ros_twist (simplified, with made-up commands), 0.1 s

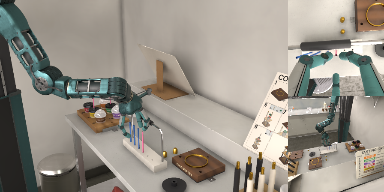R 459 282 146, 15 30 -94, 57 -81 -17, 44, tips 0 -18 152, 15 9 152, -48 28 152. Base. Camera 1189 -642 736, -57 74 -36, 80 60 -3

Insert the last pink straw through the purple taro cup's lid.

twist: {linear: {x: -0.003, y: -0.002, z: -0.088}, angular: {x: 0.00, y: 0.00, z: 0.00}}
gripper: {position: 0.044}
thumb: {thumb_x: 0.000, thumb_y: 0.000, thumb_z: 0.000}
index: {index_x: 0.000, index_y: 0.000, index_z: 0.000}
middle: {middle_x: 0.000, middle_y: 0.000, middle_z: 0.000}
cmd_vel: {linear: {x: 0.000, y: 0.000}, angular: {z: 0.00}}
